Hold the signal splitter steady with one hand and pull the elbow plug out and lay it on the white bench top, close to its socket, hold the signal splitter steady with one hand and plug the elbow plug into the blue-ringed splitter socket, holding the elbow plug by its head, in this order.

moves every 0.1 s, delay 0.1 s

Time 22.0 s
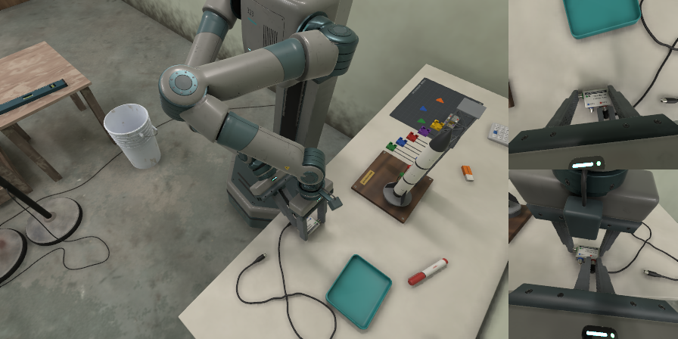C554 R537694341554561441426500432012e443662442 L548697337517597482427500432072e464600378

R491500511501500501500 L502499499
R495497509 L499499503
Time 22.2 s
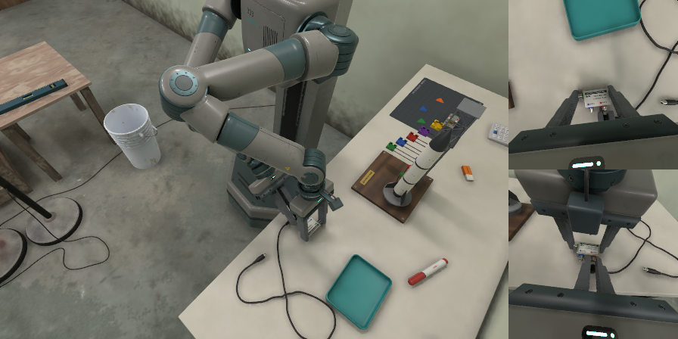C554 R536694342553561442426500432012e442662443 L548697337517597482427500432072e464600378

R496498509
R497500509 L499499503500501500500
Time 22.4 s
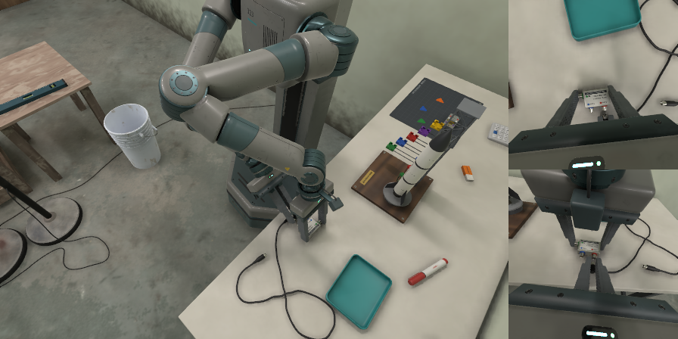C554 R534694344553562442426500432012e440662444 L548697337518597481428500431072e464600378

R497501508
R499502506
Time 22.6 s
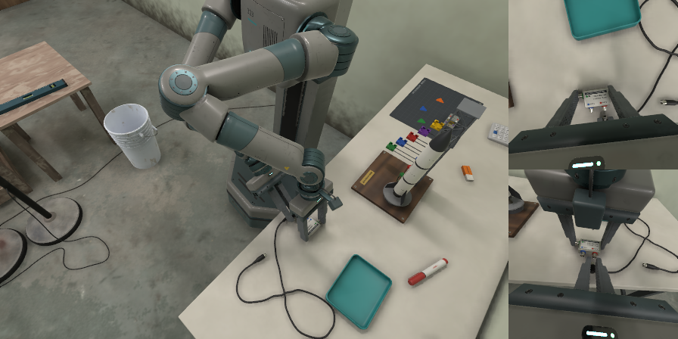C554 R534694345553562442426500432012e439663445 L548697337517597481427500431072e464600379

hold
hold
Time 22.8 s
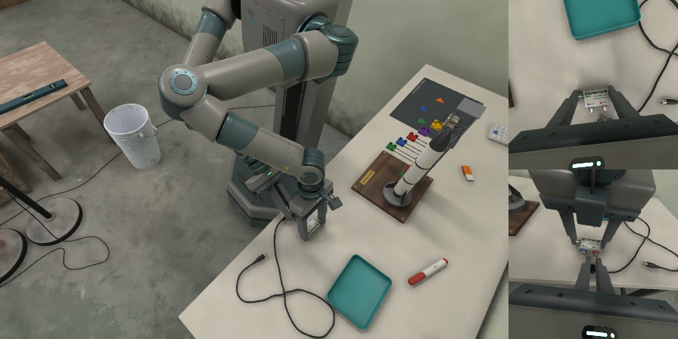C554 R533695346553562442426500432012e439663445 L548697337517597481427500432072e464600379

hold
hold
hold
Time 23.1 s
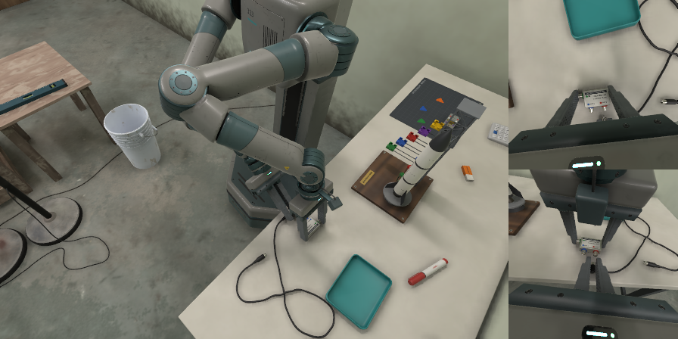C554 R533695346553562442426499432012e439663446 L548697337517597481427500432072e464600379

R500499502500500500511
hold
hold
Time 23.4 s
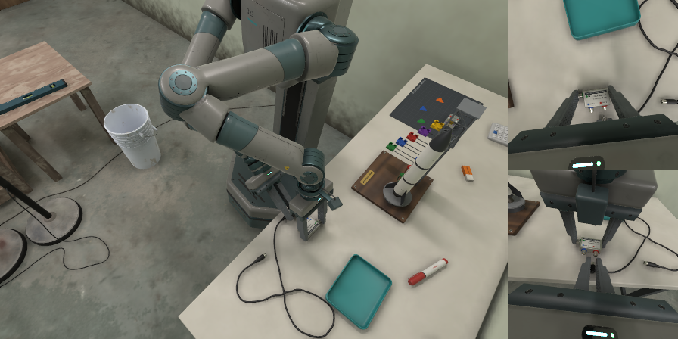C554 R533695346553562442426500432017e439663446 L548697337517597481427500432072e464600379

R500499501
R499496502
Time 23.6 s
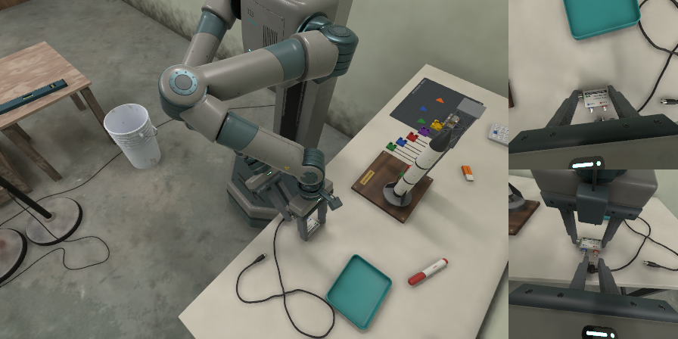C554 R533695346553562442426500432023e439663446 L548697337517597481427500432072e464600379

R498490503
R498485504
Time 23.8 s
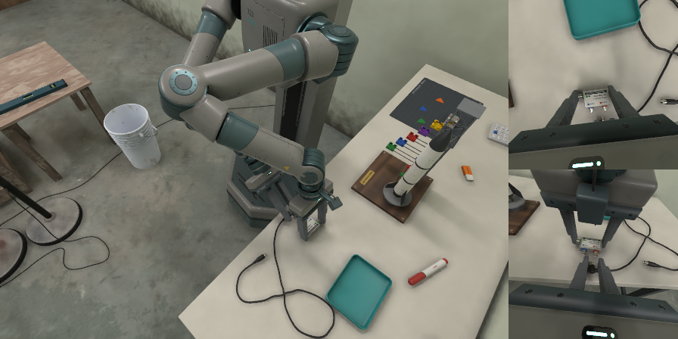C554 R533695347553562442426500432023e439663446 L548697337517597481427500432072e464600379

R498482504e493489497
R498485503
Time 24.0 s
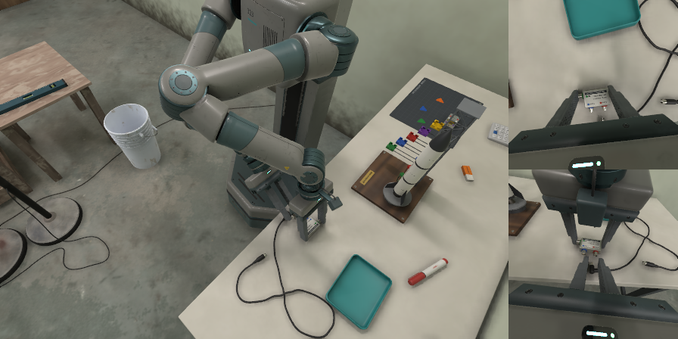C554 R533693347553562442426500432023e438663446 L548697337517597481427500432072e464600379

R498489503
R499493502
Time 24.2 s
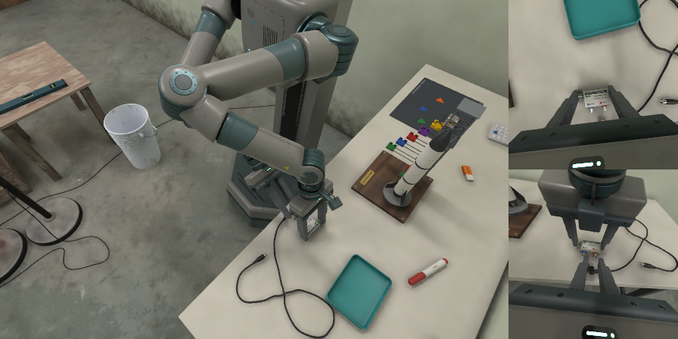C554 R533691347553562442426500432023e437661445 L548697337517597481427500432072e464600379

hold
hold
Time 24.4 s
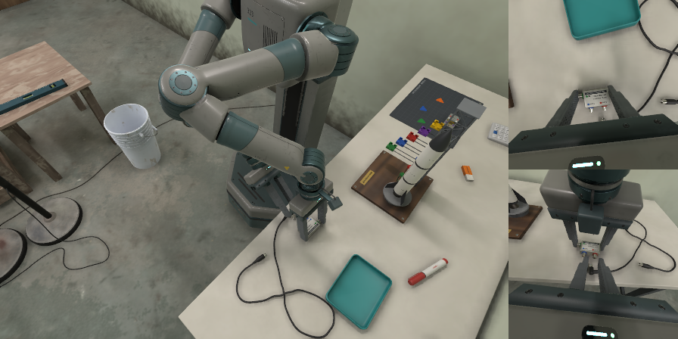C554 R532690348553562442426500432023e436660445 L548697337517597481427500432072e464600379

hold
hold
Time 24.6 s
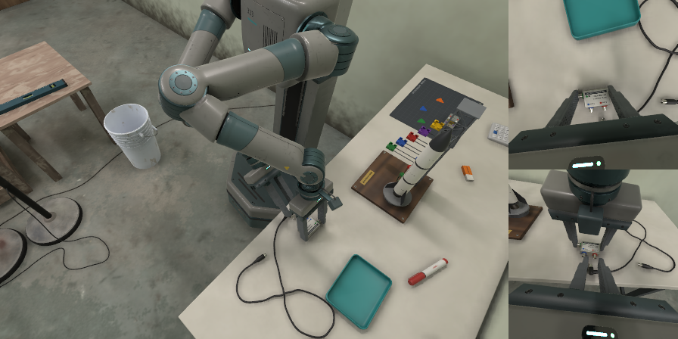C554 R532689347553562442426500432023e436660445 L548697337517597481427500432072e464600379

R501500501500497500500
R502503501500495500500
R503506501500491500500
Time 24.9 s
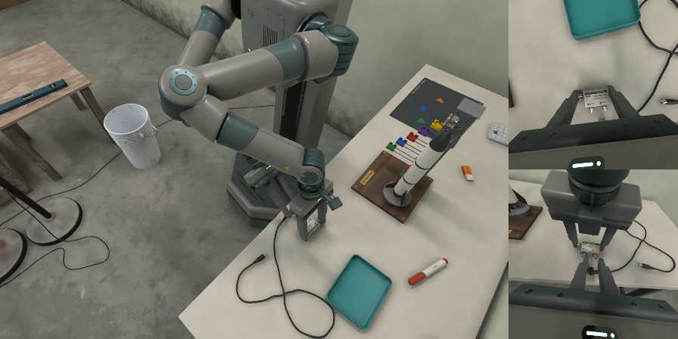C554 R532689347553562442427500432023e436660445 L548697337517597481427500432072e464600379

R504509501500489500500
R503511501500490500500
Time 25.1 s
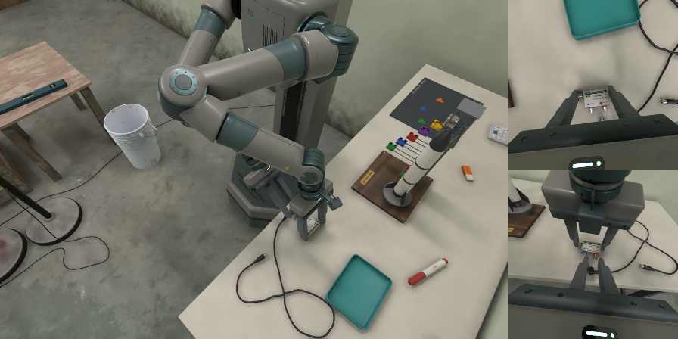C554 R533690348555562444429500429023e436659444 L548697337517597481427500432072e464600379

R502512501
R501510502
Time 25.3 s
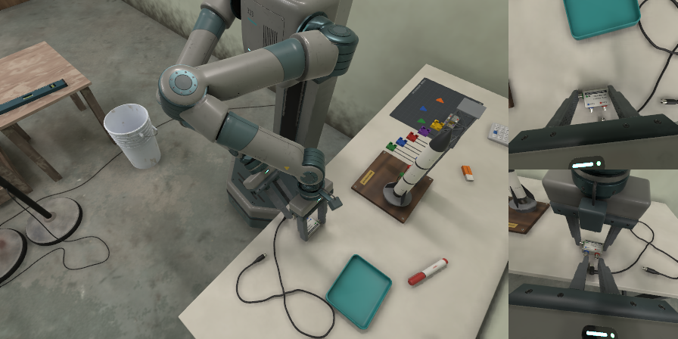C554 R533692347559562448434500425023e436657444 L548697337517597481427500432072e464600379

R501506501
hold
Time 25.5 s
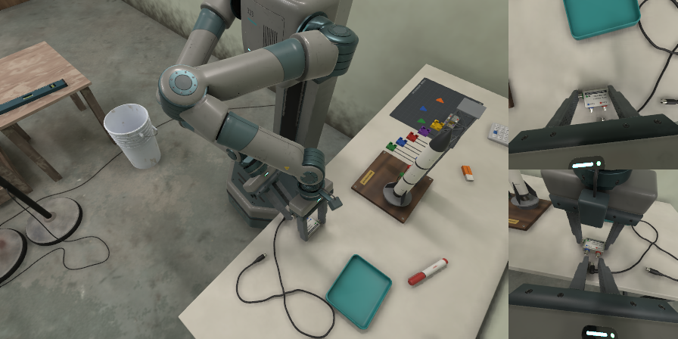C554 R533694347560562449436500423023e436658444 L548697337517597481427500432072e464600379

hold
hold
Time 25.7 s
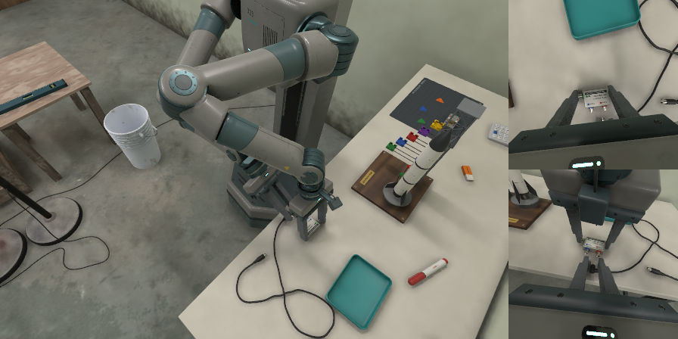C554 R534695347560562450436500423023e436658444 L548697337517597481427500432072e464600379

R500499501500500500477
hold
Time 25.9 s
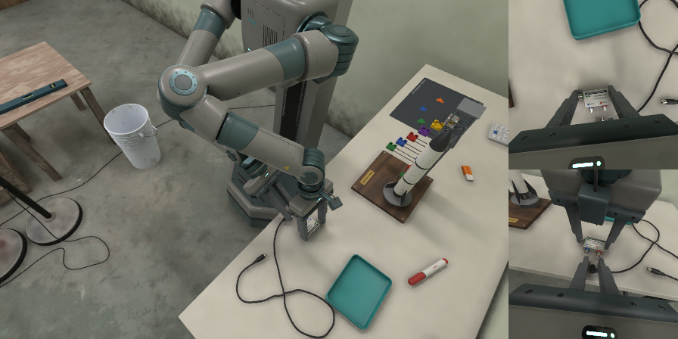C554 R534695347560562450436500423023e436658444 L548697337517597481427500432072e464600379

hold
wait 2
R500498502500502500500
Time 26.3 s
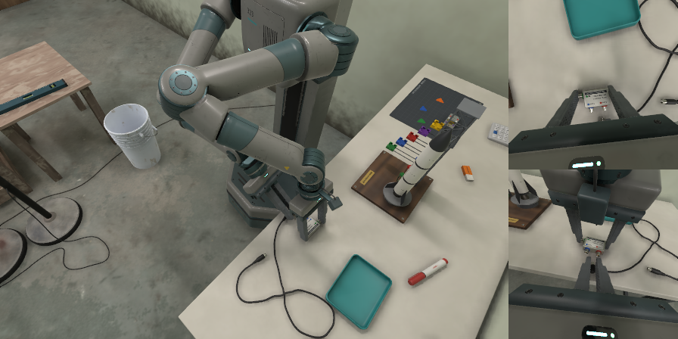C554 R534695347560562450436500423012e436658444 L548697337517597481427500432072e464600379

R501497502500504500500
R502495503500508499500
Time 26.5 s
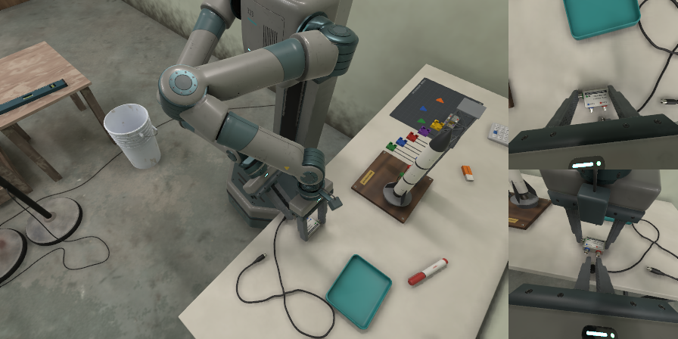C554 R533695347560562449435500424012e436658444 L548697337517597481427500432072e464600379

R505494503499510499500
R513495505499510499500
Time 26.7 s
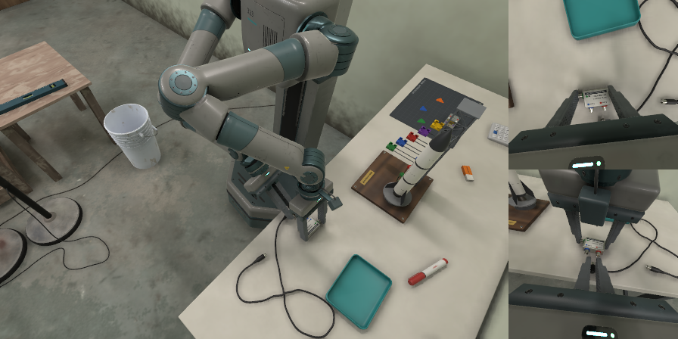C554 R534694348558562447432500427012e436659444 L548697337517597481427500432072e464600379

R520497507
R522499505500504500500
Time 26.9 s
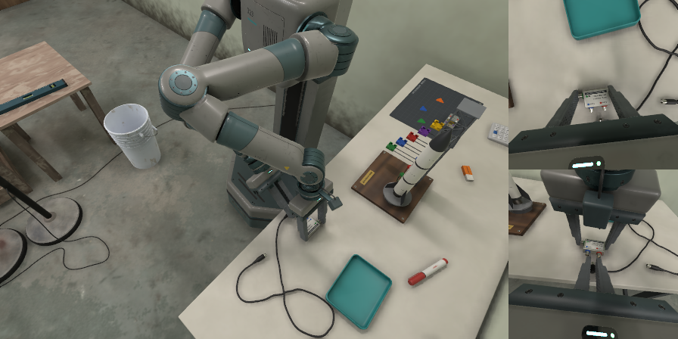C554 R536694348555561444428500430012e438661445 L548697337517597481427500432072e464600379

R518501501
R511501499
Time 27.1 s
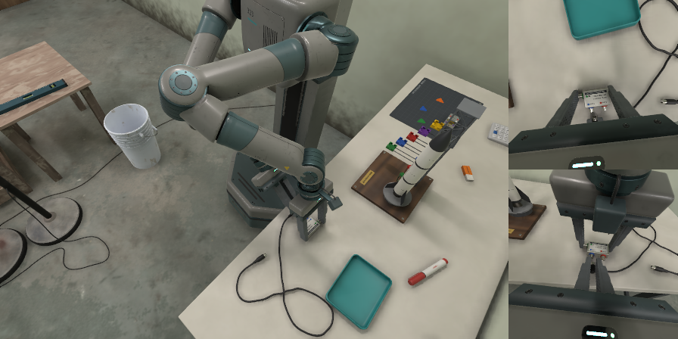C554 R539694349554561442427500432012e441664445 L548697337517597481427500432072e464600379

R505500499
R503499500
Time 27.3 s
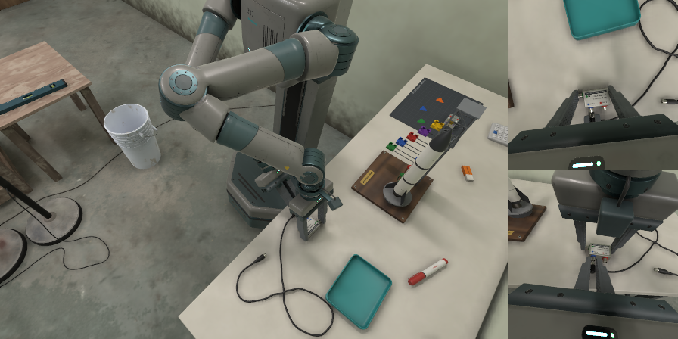C554 R541694348554562442427501432012e443664444 L548697337517597481427500432072e464600379

hold
hold
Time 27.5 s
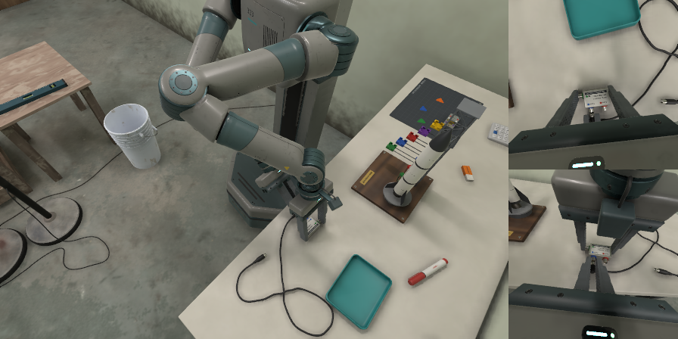C554 R541694348554561442427501432012e443664444 L548697337517597481427500432072e464600379

hold
R500499501
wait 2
R501499499
R503499498499501500500 L500499502
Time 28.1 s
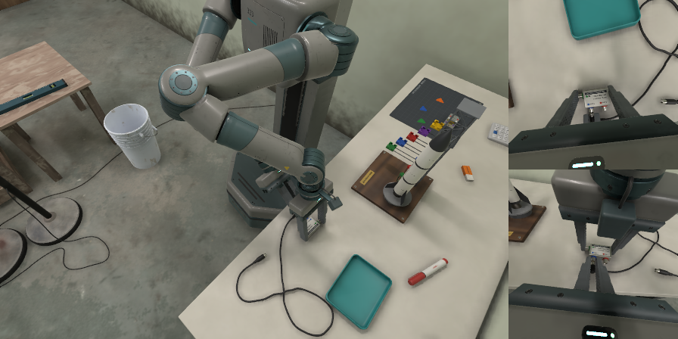C554 R541694348554561442427501432012e443664444 L548697337517597481427500432072e464600379

R505499496 L499499503
R506498496 L498500505
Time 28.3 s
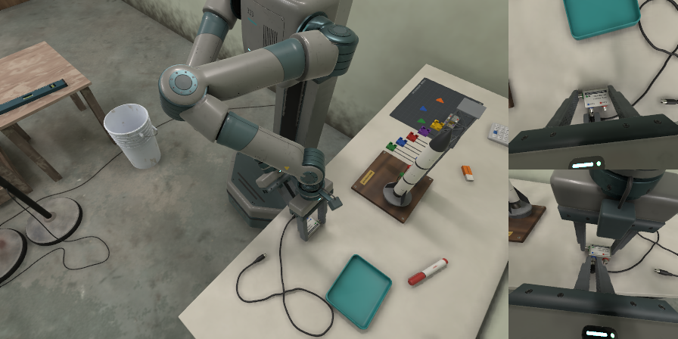C554 R542694348554561442427500432012e444664444 L548697337517597481427500432072e464600379

R506498495499500500500 L497500506501500501500
R507498494 L496500507
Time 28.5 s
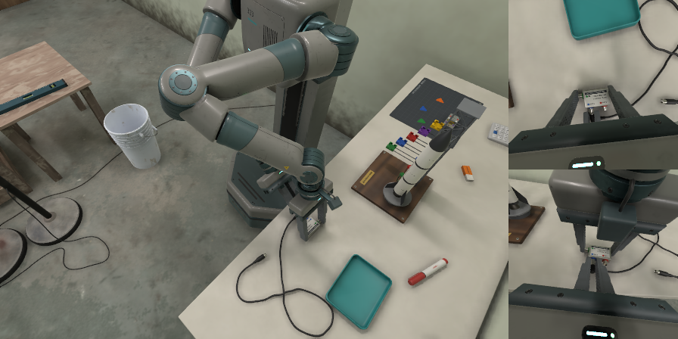C554 R542694347553561442426500433012e445664443 L548697337518597481427500432072e463600379

R507498494 L495500508
R507498494
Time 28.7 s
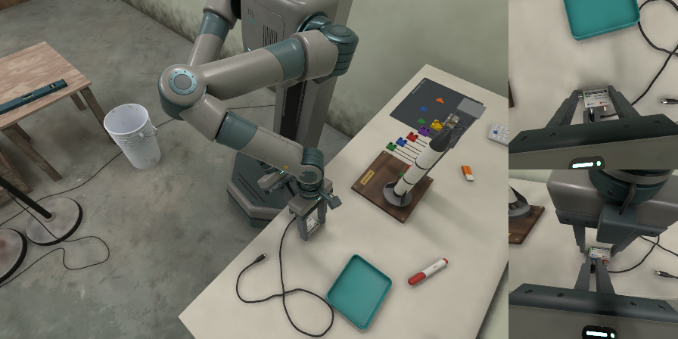C554 R542694347553562442426500432012e445664443 L548697337518596480427500432072e463600379

R507497494 L495500508
R506497495
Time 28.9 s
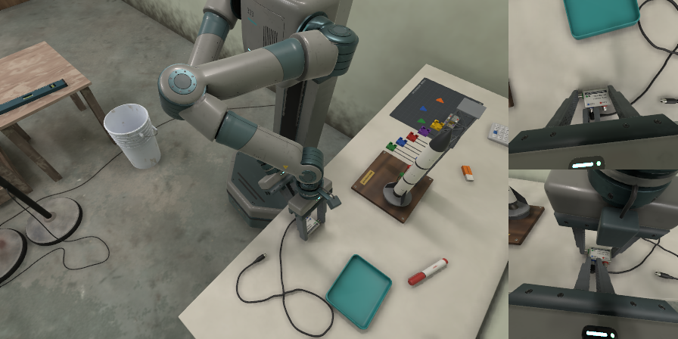C554 R543694346553562442426500432012e446663442 L548697337518596480427500432072e463600380

R504498497 L498500505
R502498500498500499500 L500500503
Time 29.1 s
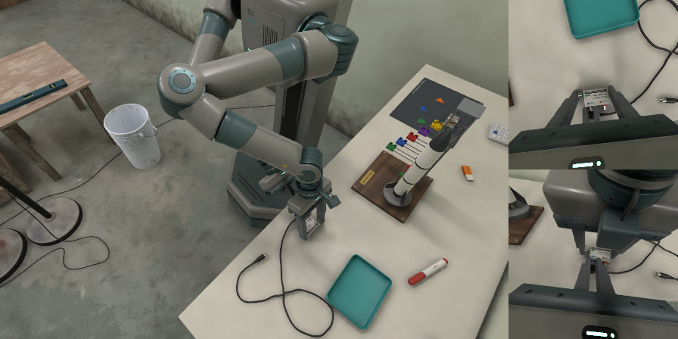C554 R543694346553563443426500432012e446663442 L547697338518596480427500432072e463600380

R501499501 L501500501501500501500
R500499502 L503499499e502497495
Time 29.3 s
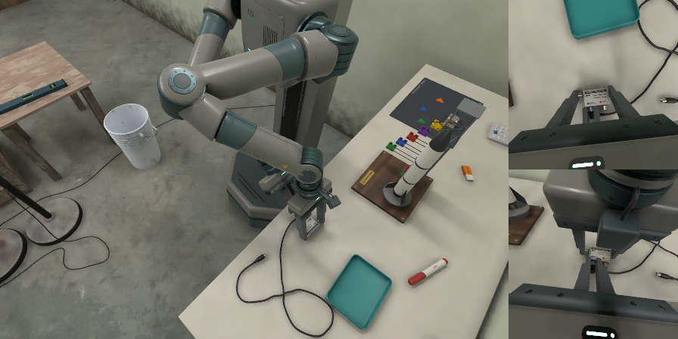C554 R543694346553562442426500432012e446663442 L547697337517597481427500432072e463600380

Le502497496
R499500503
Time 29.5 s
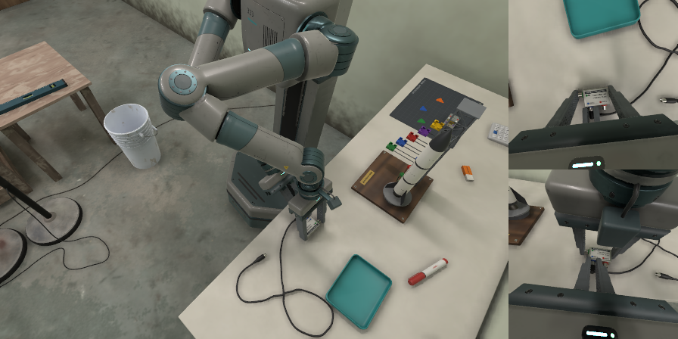C554 R543694346553561442426500432012e446664442 L547697337517597481427500432072e463600379

hold
R498500503 L502499499
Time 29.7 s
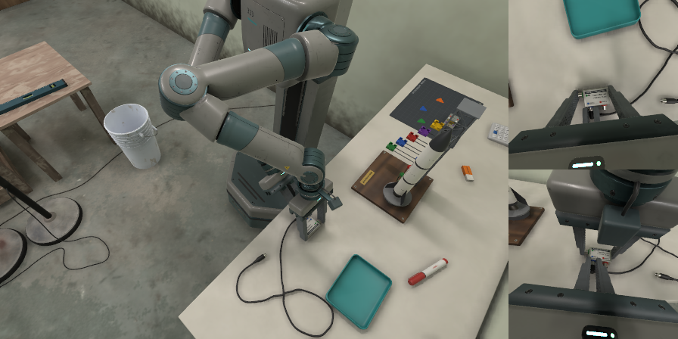C554 R543694346553561441426500432012e446664443 L548697337517597482427500432072e464599378

hold
hold
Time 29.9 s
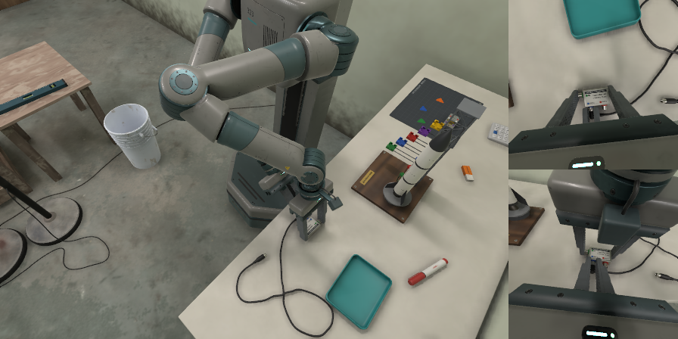C554 R543694346554560441426499432012e446664443 L548697337517597482427500432072e464599378

R498500503501500501511 L502499499499500499518
hold
hold
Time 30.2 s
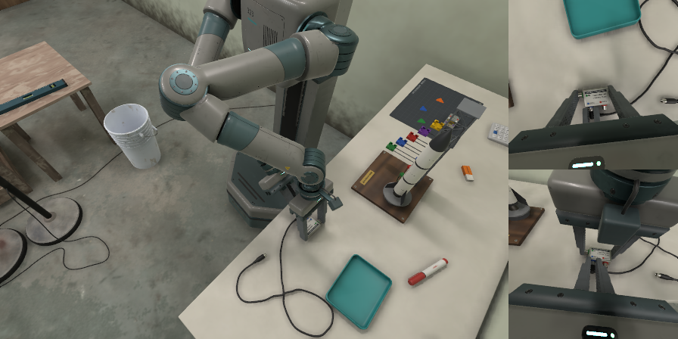C554 R543694346553561441426499432022e446664443 L548697337517597482427500432083e464599378

hold
R499496503 L500494501
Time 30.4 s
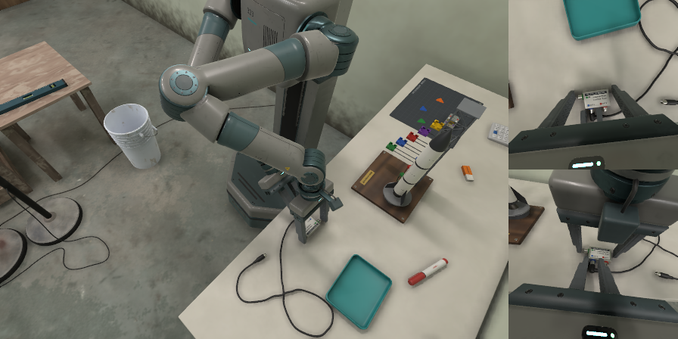C554 R543694346553561442426499432023e446664443 L548697337517597481427500432090e464599378

R497491505 L500487502
R492483510e486492501 L499473503
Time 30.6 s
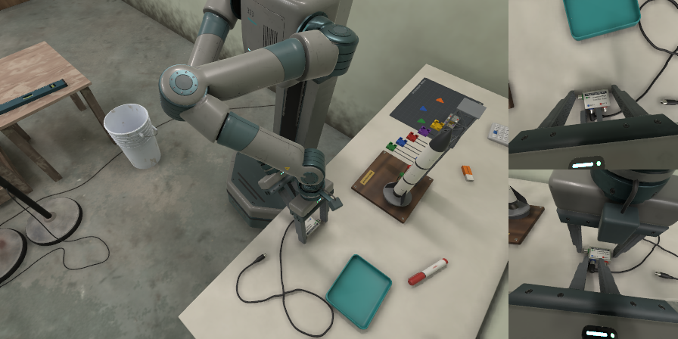C554 R543694346553561442426500432023e446664443 L548697337517597481427500432090e464599378

R486474516e479489503 L498458505
R480467524e471487507 L496446507
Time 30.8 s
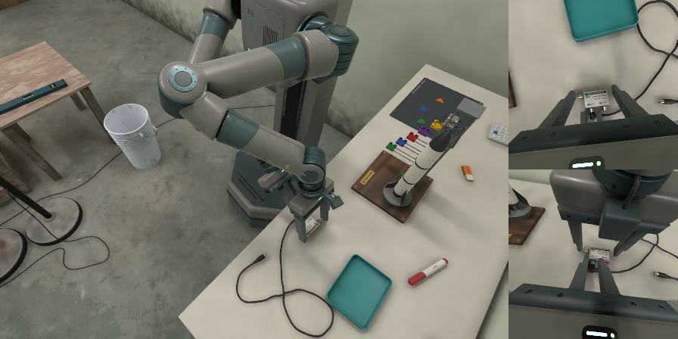C554 R542692347553561442426500432023e444663443 L548694337517597481427500432090e464597379

R474462530e465486511 L494439508
R472462533e464486513 L494443508
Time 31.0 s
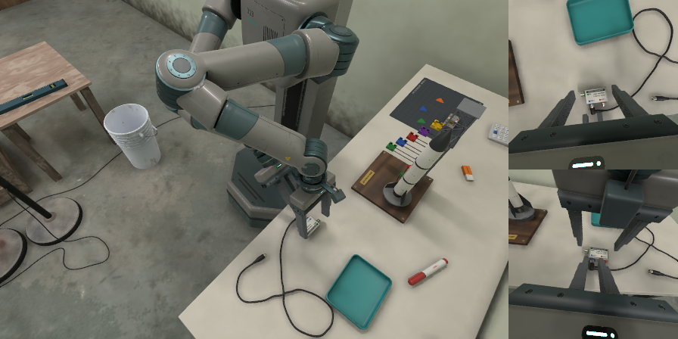C554 R539688350553561442426500432023e440661444 L547687337517597481427500432090e464589381

R472464532e465485513 L496454507
R477470528 L498470505
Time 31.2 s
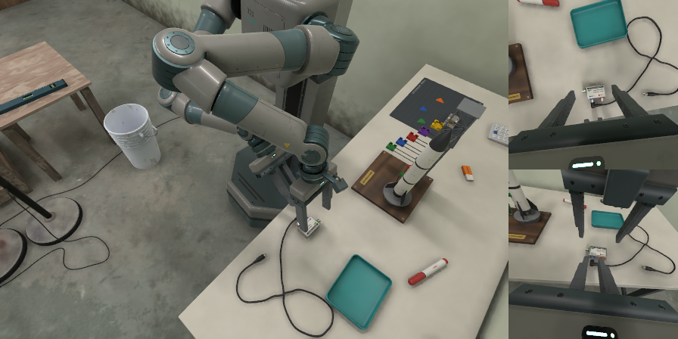C554 R535682355553561441426499433023e435659446 L546677339517597481427500432090e464580385

R482476521 L499483503
R489484514
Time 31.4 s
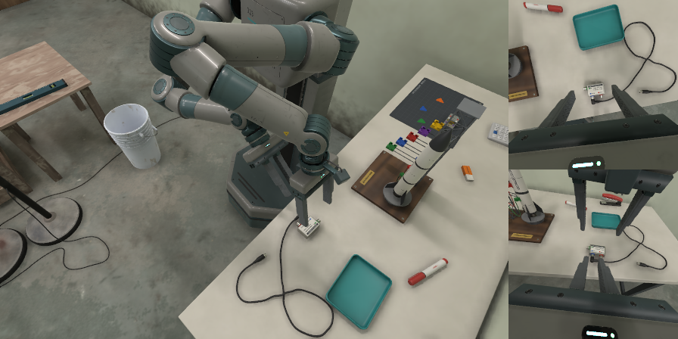C554 R531677360553561441426499433023e430657448 L546671339517597481427500432090e464575388

hold
hold
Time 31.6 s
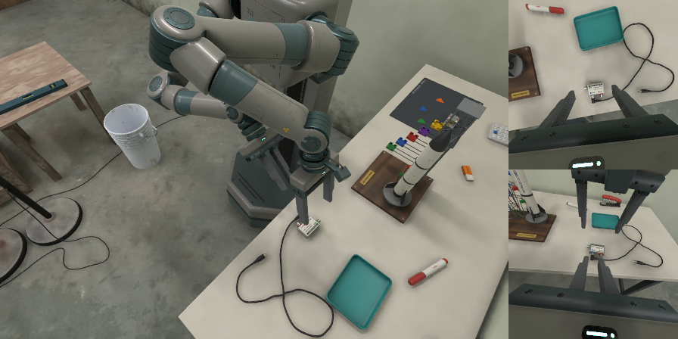C554 R529674362553561441426499432023e427656449 L546670340517597481427500432090e464574388

hold
R500499502
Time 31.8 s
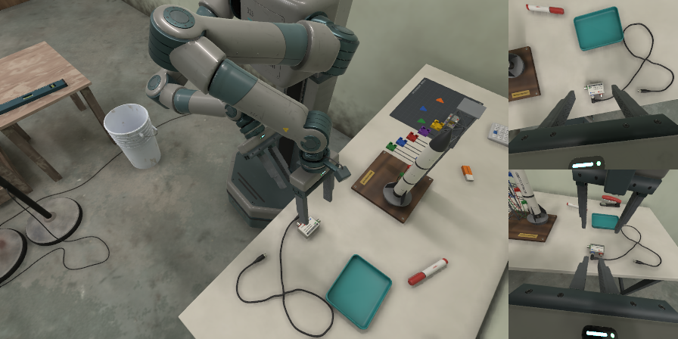C554 R528673363553561442426499432023e426656449 L546670340517597481427500432090e464573389

hold
hold
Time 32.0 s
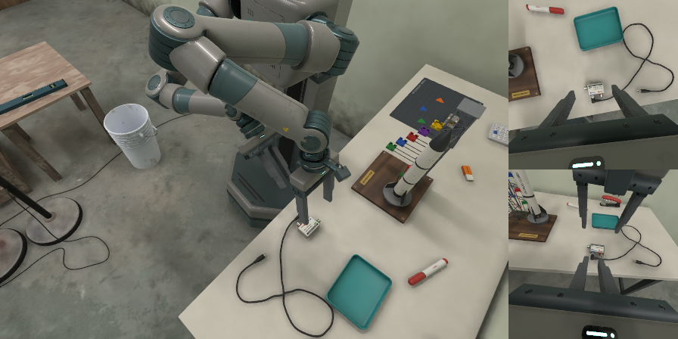C554 R528673363553562442426500432023e426655449 L546670340517597481427500432090e464573389

hold
hold
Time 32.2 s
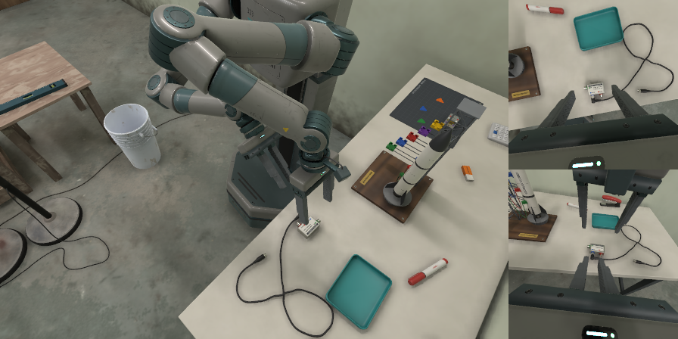C554 R528673363553562442426500432023e426655449 L546670340517597481427500432090e464573389

hold
hold
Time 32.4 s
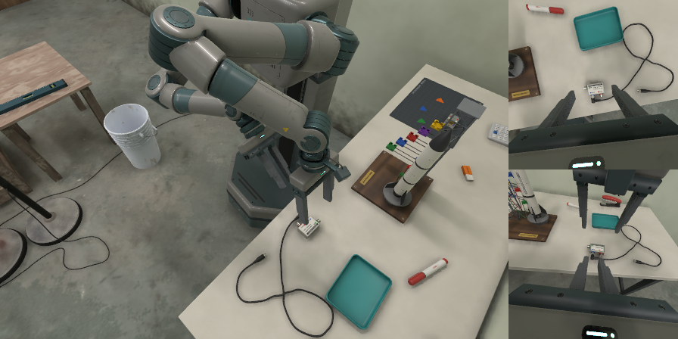C554 R528673363553562442426500432023e426655449 L545670340517597481427500432090e464573389

hold
hold
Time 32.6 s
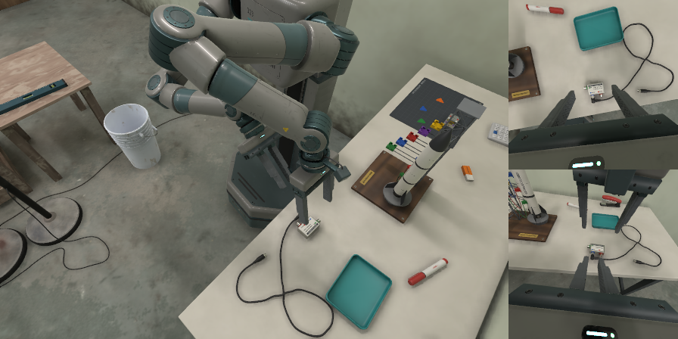C554 R528673363553562442426500432023e426655449 L545670340517597481427500432090e464573389

done
